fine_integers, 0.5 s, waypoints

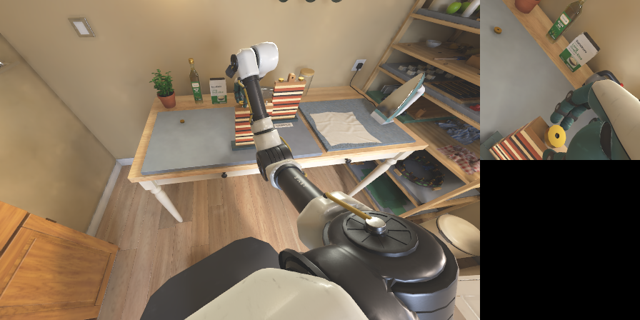R 619 -352 293, -1 -1 -100, 100 -3 -1, 31, tips 14 24 125, 24 70 126, 6 69 126, -9 40 62, -21 40 56. Base. Head -29 49. Camera 80 -42 666, 55 -31 -78, -48 -88 2
61900,-35185,29304,22523,21838,-220,3089,1434,2365,12469,2375,6971,12580,606,6935,12565,-937,4006,6248,-2145,3955,5638,0,0,0,-4980,8496

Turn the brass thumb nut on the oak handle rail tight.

62005,-35171,29476,13425,28341,-3,1807,1458,3026,12469,2377,6284,12560,605,6319,12563,-1037,4001,6606,-2147,3952,5978,1,-1,0,-4977,8495
